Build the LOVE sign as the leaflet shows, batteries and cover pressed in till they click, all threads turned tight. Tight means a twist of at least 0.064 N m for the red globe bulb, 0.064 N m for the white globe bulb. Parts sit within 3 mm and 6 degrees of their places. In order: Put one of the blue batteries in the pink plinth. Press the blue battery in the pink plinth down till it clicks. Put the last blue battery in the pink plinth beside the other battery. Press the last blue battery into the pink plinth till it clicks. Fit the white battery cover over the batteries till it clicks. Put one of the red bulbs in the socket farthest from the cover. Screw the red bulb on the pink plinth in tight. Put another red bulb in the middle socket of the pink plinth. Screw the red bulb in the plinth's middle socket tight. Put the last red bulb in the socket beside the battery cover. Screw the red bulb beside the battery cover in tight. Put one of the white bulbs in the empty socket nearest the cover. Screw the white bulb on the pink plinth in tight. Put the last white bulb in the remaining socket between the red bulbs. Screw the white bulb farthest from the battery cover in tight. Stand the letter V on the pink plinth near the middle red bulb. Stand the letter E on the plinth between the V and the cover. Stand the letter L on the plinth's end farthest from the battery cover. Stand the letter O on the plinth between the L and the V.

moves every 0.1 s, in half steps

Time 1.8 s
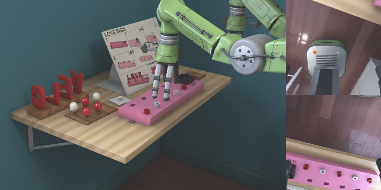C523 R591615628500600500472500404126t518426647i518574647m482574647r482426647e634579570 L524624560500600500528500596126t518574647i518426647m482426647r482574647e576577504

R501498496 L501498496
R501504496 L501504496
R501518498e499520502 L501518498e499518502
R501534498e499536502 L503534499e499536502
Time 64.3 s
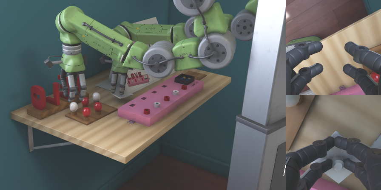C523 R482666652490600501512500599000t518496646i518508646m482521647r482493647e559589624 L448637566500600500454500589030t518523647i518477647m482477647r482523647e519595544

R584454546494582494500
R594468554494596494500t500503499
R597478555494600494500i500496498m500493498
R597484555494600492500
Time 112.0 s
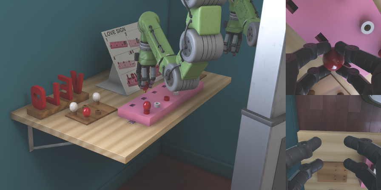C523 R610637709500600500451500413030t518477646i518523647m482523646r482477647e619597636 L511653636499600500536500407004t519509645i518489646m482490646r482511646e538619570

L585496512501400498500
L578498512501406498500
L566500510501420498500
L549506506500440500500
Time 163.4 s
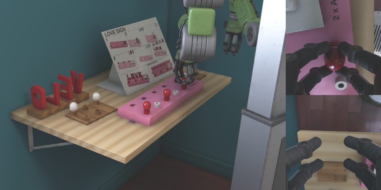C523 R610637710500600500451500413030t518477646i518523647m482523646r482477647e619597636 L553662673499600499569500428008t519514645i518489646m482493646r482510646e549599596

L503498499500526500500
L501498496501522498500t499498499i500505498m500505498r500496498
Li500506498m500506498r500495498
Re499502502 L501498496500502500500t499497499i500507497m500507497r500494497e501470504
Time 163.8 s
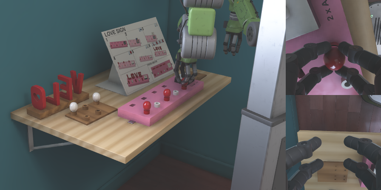C523 R610637710500600500451500413030t518477646i518523647m482523646r482477647e619597636 L553662673500600500558500419009t519514645i518489646m482493646r482510646e549584597

Lt500496499i500508497m500509497r500492497
hold
hold
Li500507497m500507496r500494497
Lt499501500i500501499m500499499r500500499
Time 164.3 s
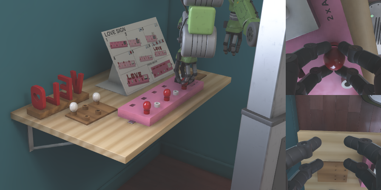C523 R610637710500600500451500413030t518477646i518523647m482523646r482477647e619597636 L553662673500600500558500418008t519513646i518489646m482493646r482510646e549582597

Lt499505500i500494500m500490500r500508500
Lt499507501i500491501m500487501r500511501
Lt500507501i500491501m500487501r500511501
Lt500503501
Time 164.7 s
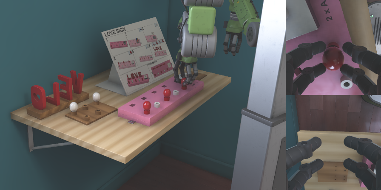C523 R610637709500600500451500413030t518477646i518523647m482523646r482477647e619597636 L553662672500600500558500419024t518521647i518481647m482480647r482520646e549582597

Lm500497500r500502500
Li500499500
L499498497500478500500m500501500r500499500e501514498
L501498498502434501500
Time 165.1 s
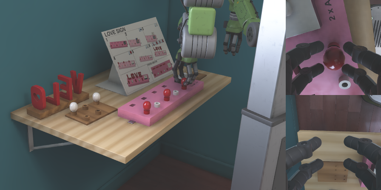C523 R610637710500600500451500413030t518477646i518523647m482523646r482477647e619597636 L553662673500600500568500427026t518521647i518479647m482479647r482521646e549583597

L501500498502400501500
L499498497500390500500
L499498496500388500500
L501498498500386500500
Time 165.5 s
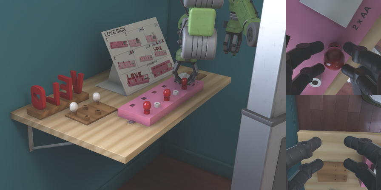C523 R610637709500600500451500413030t518477646i518523647m482523646r482477647e619598636 L553662673500600500599500490026t518521647i518479647m482479647r482520646e549587596

L501500496500386500500
L499498497502386501500
L499500497502388501500
L501498498500386500500
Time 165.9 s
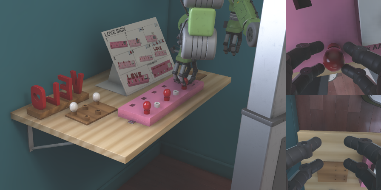C523 R610637710500600500451500413030t518477646i518523647m482523646r482477647e619598636 L553662673500600500573500568026t518521647i518479647m482479647r482520646e549591596

L501498498500386500500
L499498497500386500500
L499500496500388500500
L501498498500388500500
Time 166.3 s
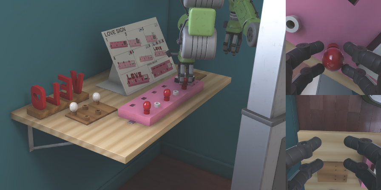C523 R610637710500600500451500413030t518477646i518523647m482523646r482477647e619598636 L553662673500600500486500599026t518521647i518479647m482479647r482520646e549595595

L501498498499386502500
L499498497499386502500
L501500496502388501500
L499498497502388501500
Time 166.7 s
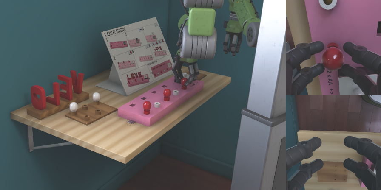C523 R610637710500600500451500413030t518477646i518523647m482523646r482477647e619598636 L553662672500600500416500555026t518521647i518479647m482479647r482520646e549598595

L499498497500386500500
L499498497500386500500
L501500496500386500500
L501500498502388501500
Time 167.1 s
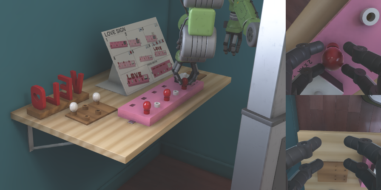C523 R610637710500600500451500413030t518477646i518523647m482523646r482477647e619598636 L553662673500600500404500473026t518521647i518479647m482479647r482520646e549601595

L501498498502388501500
L499498497500386500500
L499498497500386500500
L499498497502386501500
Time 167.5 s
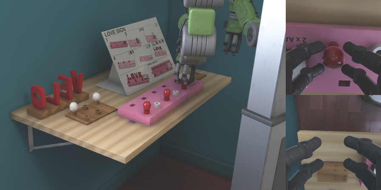C523 R610637709500600500451500413030t518477646i518523647m482523646r482477647e619598636 L553662673499600500457499410026t518521647i518479647m482479647r482520646e549604596

L501500496500388500500
L501500498500386500500
L499498497502406501500
L499498496502444501500
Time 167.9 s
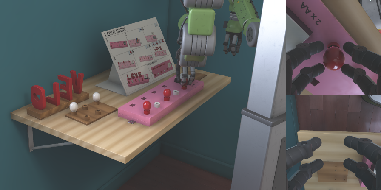C523 R610637710500600500451500413030t518477646i518523647m482523646r482477647e619598636 L553662673499600500524500403026t518521647i518479647m482479647r482520646e549606596

L499498497500474500500
L501498498500486500500
L501498498500486500500
L501498496501486498500
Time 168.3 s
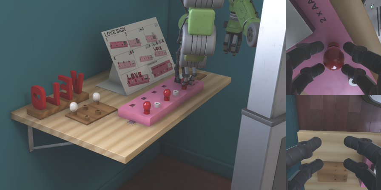C523 R610637709500600500451500413030t518477646i518523647m482523646r482477647e619598636 L553662673500600499541500409026t518521647i518479647m482479647r482520646e549607596

L499498497501486498500
L499500497500488500500
L501498498502488501500
L501498496502486501500
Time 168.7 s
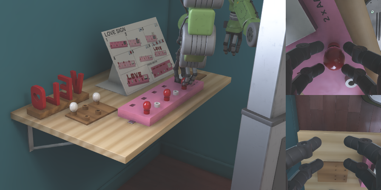C523 R610637710500600500451500413030t518477646i518523647m482523646r482477647e619598636 L553662673500600500550500413026t518521647i518479647m482479647r482520646e549607596

L499498496500486500500
L499498497500486500500
L499500497500486500500
L501500498500486500500
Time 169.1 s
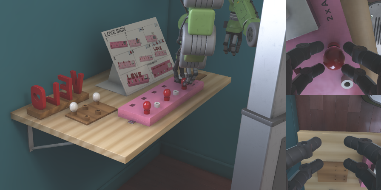C523 R610637709500600500451500413030t518477646i518523647m482523646r482477647e619598636 L553662672500600500559500419026t518521647i518479647m482479647r482520646e549607596

L500502500500486500500
L500502500500488500500
L499496496500488500500
hold
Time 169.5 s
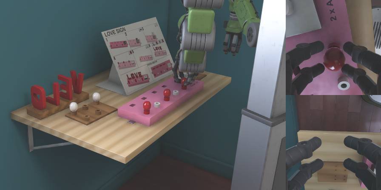C523 R610637710500600500451500413030t518477646i518523647m482523646r482477647e619598636 L553662673500600500566500425026t518521647i518479647m482479647r482520646e549612597

hold
hold
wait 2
Le500508500
Le502512501
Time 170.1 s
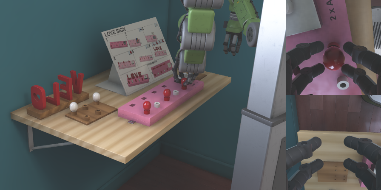C523 R610637709500600500451500413030t518477646i518523647m482523646r482477647e619598636 L553662672500600500566500425026t518521647i518479647m482479647r482520646e549612597

L499498496
hold
hold
Lt500499500i500501500m500501500
Lt500494500i500506500m500505500r500496500
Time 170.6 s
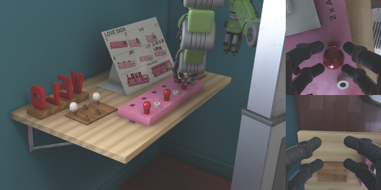C523 R610637709500600500451500413030t518477646i518523647m482523646r482477647e619598636 L553662672500600500566500425025t518520647i518479647m482480647r482520646e549613596

hold
Lt500494500i500506500m500505500r500496500
Lt500494500i500506500m500505500r500496501
Lt500500499i500506500m500505500r500496501
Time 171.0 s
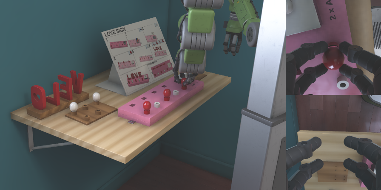C523 R610637710500600500451500413030t518477646i518523647m482523646r482477647e619598636 L553662672500600500566500425013t518514647i518485647m482485647r482516647e549613596

Lt500501499i500501499m500505500r500495500
Li500500499m500505500r500494499
Lm500506500r500494500
Lm500501500r500497500
